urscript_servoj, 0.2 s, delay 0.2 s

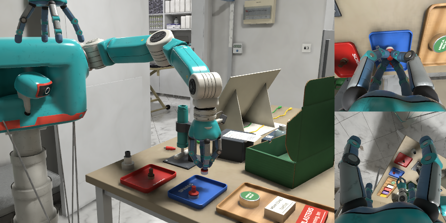R joints 134 25 -90 61 134 -98 -25, 419 26 410, 0 0 -100, 0 100 0, 126, tips 0 -73 123, 72 0 123, 0 72 123, -72 0 123. L joints 92 46 -110 51 -61 69 75, 610 356 76, 1 2 -100, 50 86 2, 7, tips 0 10 123, 11 0 123, 0 -10 123, -9 0 124. Torso joints 413. Camera 1216 -155 410, -82 53 -23, 54 84 0
servoj([2.3312, 0.4281, -1.5625, 1.0705, 2.3321, -1.7098, -0.4445]) # right
rq_move(0) # right
set_thumb([0.000, -0.073, 0.123]) # right
set_index([0.072, 0.000, 0.123]) # right
set_middle([0.000, 0.072, 0.123]) # right
set_ring([-0.072, 0.000, 0.123]) # right
servoj([1.6023, 0.8101, -1.9161, 0.8827, -1.0661, 1.2099, 1.3121]) # left
rq_move(242) # left
set_thumb([0.000, 0.010, 0.123]) # left
set_index([0.011, 0.000, 0.123]) # left
set_middle([0.000, -0.010, 0.123]) # left
set_ring([-0.009, 0.000, 0.124]) # left
set_torso([0.413])

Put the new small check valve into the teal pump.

servoj([2.3322, 0.4267, -1.5623, 1.0666, 2.3323, -1.7119, -0.4457]) # right
servoj([1.7959, 1.0770, -1.9860, 1.2860, -1.0823, 1.2196, 1.4345]) # left
rq_move(255) # left
set_thumb([0.000, -0.001, 0.117]) # left
set_index([-0.004, 0.000, 0.114]) # left
set_middle([0.000, 0.007, 0.114]) # left
set_ring([0.009, 0.000, 0.113]) # left
